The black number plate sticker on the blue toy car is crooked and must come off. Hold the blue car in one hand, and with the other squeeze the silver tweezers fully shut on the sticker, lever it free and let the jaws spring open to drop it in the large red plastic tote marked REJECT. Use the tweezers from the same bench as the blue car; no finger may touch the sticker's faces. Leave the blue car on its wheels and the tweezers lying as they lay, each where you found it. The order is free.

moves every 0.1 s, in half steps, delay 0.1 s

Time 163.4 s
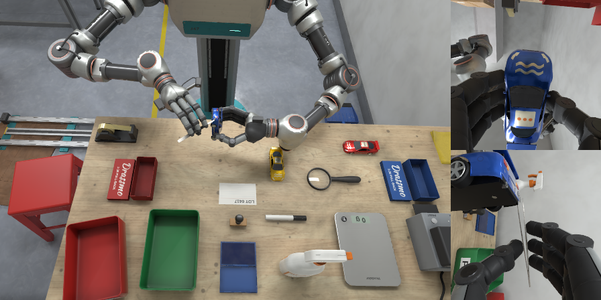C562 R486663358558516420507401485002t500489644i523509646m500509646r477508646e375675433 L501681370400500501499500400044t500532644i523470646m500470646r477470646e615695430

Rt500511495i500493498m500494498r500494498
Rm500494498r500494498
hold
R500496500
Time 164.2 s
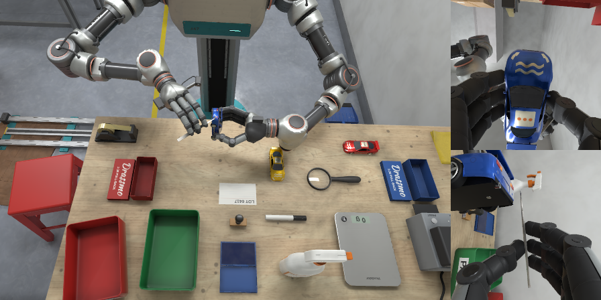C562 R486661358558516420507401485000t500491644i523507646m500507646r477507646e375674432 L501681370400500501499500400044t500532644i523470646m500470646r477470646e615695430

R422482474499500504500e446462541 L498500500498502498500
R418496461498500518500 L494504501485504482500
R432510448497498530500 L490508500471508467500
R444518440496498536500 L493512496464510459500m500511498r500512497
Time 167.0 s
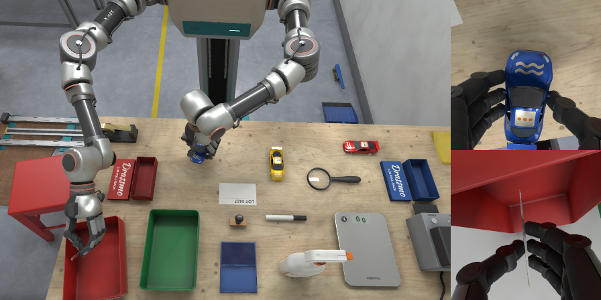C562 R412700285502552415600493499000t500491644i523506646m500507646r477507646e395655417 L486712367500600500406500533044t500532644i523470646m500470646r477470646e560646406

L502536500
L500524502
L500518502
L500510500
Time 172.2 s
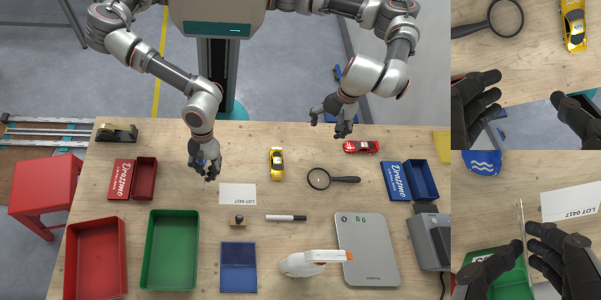C562 R495699342506596473599491489002t500489645i523508647m500508647r477509647e427629413 L588681373499600500406499534058t500538645i523464646m500463646r477464646e635635441

R582518555521502497500e564508498 L512498501
R582518553523500497500e566520498
R577526550523500499500e566528500
R555548537515500499500e548532498
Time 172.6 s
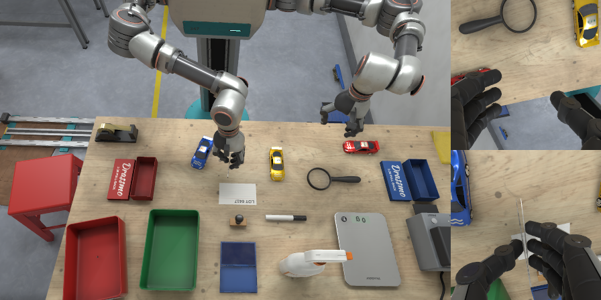C562 R513703354507599489599492487002t500489645i523508647m500508647r477509647e441632412 L594679373500600500406500534058t500538645i523464646m500463646r477464646e637635443

R530568521506500499500e526542493
R510566508e510538494
R502554500500500498500e503528497
R498538500e501520496
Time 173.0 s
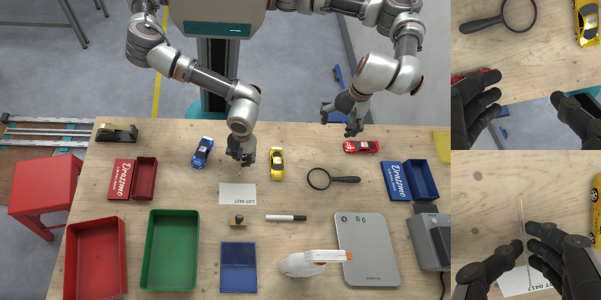C562 R521716360507600496599493486002t500489645i523508647m500508647r477509647e449640411 L594679373500600500406500534058t500538645i523464646m500463646r477464646e637635443

R500526500e500514498
R500520500
R500516500
hold
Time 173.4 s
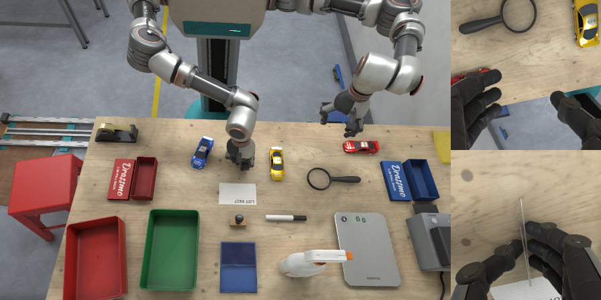C562 R521722360508600496599492486002t500489645i523508647m500508647r477509647e449644411 L594679373500600500406500534058t500538645i523464646m500463646r477464646e637635443

hold
hold
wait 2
Rt500501500i500499500m500499500r500499500
Rt500499500i500499500m500499500r500499500
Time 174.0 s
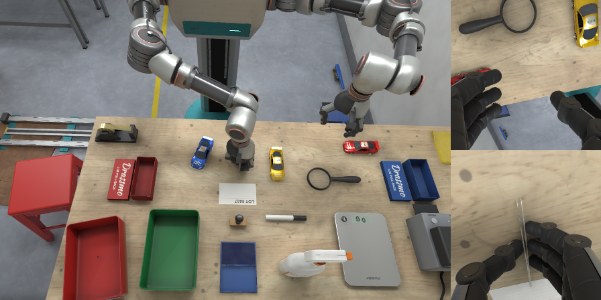C562 R521723360508600496599492486001t500489645i523508647m500509647r477509647e449644411 L594679373500600500406500534058t500538645i523464646m500463646r477464646e637635443

Ri500501500m500501500r500501500
Rt500498500i500502500m500502500r500502500
Rt500497500i500503500m500503500r500503500
Rt500496500i500503499m500503499r500503499
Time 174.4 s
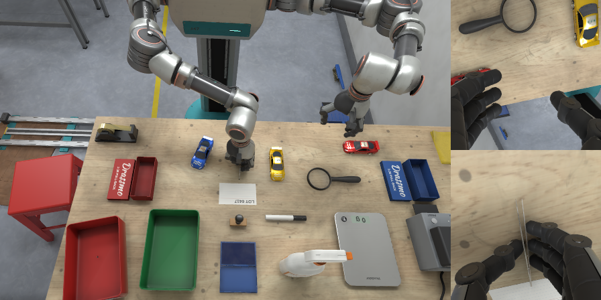C562 R521723360508600496599492486003t500489645i523509648m500510647r477510647e449644411 L594679373500600500406500534058t500538645i523464646m500463646r477464646e637635443

Rt500491500i500508499m500506499r500506499
R498502500t500490501
Rt500490501i500505500m500504500r500504500
Rt500491501
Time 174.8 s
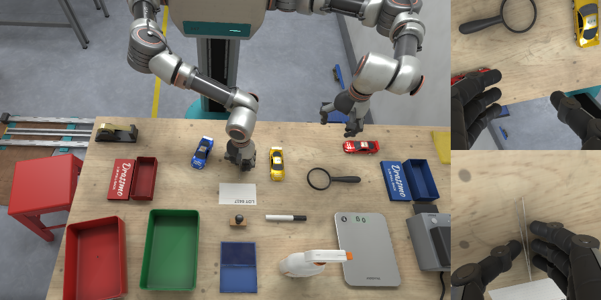C562 R521723360508600496599492486012t500485644i523515647m500515646r477515646e449644411 L594679373500600500406500534058t500538645i523464646m500463646r477464646e637635443

hold
Rt500494501
Rt500495502
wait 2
R498496500t500487502i500508500m500509501r500508501
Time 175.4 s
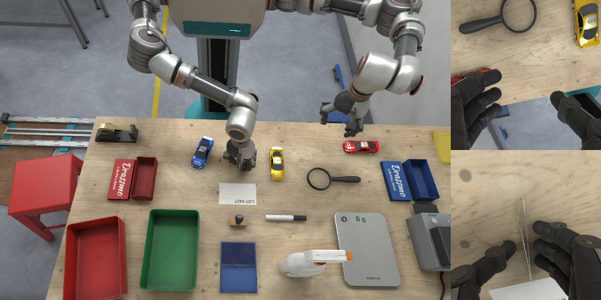C562 R521723360508600496599492486019t500479644i523517647m500516646r477516646e449644411 L594679373500600500406500534058t500538645i523464646m500463646r477464646e637635443

R498486500t500482501i500511500m500512500r500512500
R500470498t500487500
R500456500t500498499m500506500r500506500
R489442506t500504499e483460504
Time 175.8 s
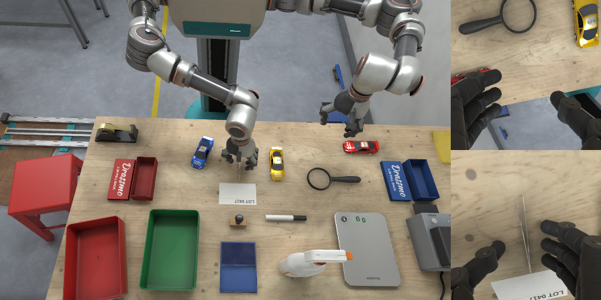C562 R521718360508600496599492486043t500465646i523526647m500526646r477526646e448642411 L593679373500600500406500534058t500538645i523464646m500463646r477464646e637635443

R476430507e470450506
R470424508e466450507
R470422508
R470424508
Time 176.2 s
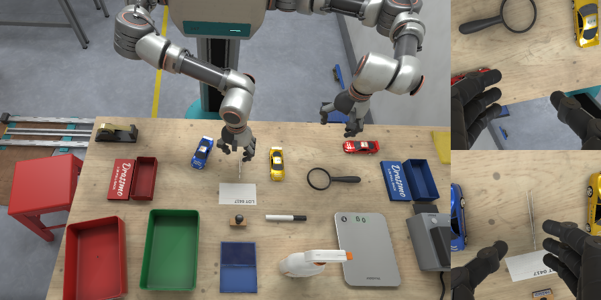C562 R516703362508600496599492486040t500470645i523528647m500528647r477528647e443633412 L594679373500600500406500534058t500538645i523464646m500463646r477464646e637635443

R474430508
R483458504
R494486501
hold
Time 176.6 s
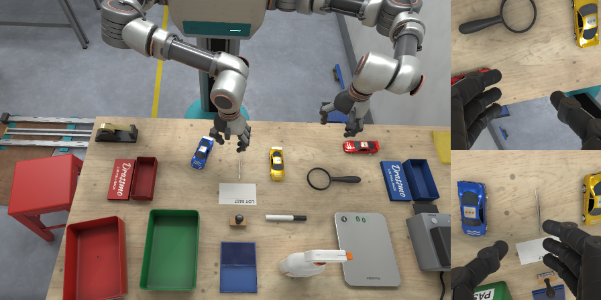C562 R511691363508600496599492486040t500470645i523528647m500528647r477528647e436625414 L594679373500600500406500534058t500538645i523464646m500463646r477464646e637635443

hold
hold
hold
hold
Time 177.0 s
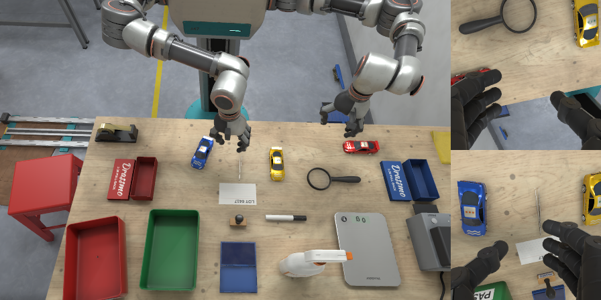C562 R511691363508600496599492486040t500470645i523528647m500528647r477528647e436625414 L594679373500600500406500534058t500538645i523464646m500463646r477464646e637635443

hold
hold
hold
hold
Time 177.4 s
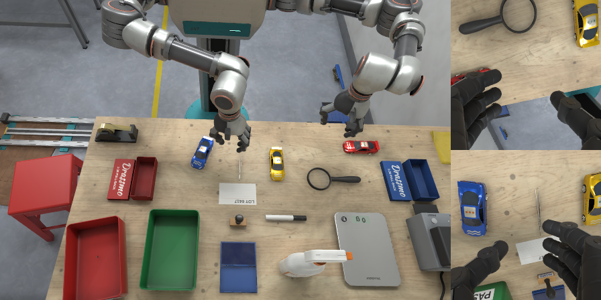C562 R511691363508600496599492486040t500470645i523528647m500528647r477528647e436625414 L594679373500600500406500534058t500538645i523464646m500463646r477464646e637635443

hold
hold
hold
hold
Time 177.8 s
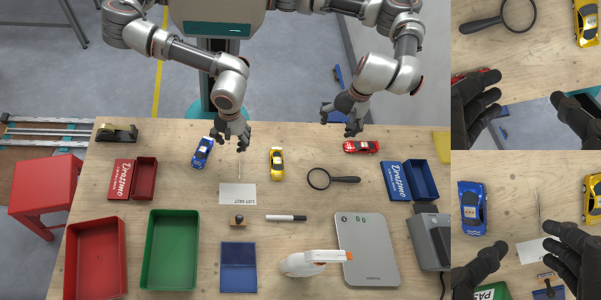C562 R511691363508600496599492486040t500470645i523528647m500528647r477528647e436625414 L594679373500600500406500534058t500538645i523464646m500463646r477464646e637635443

done
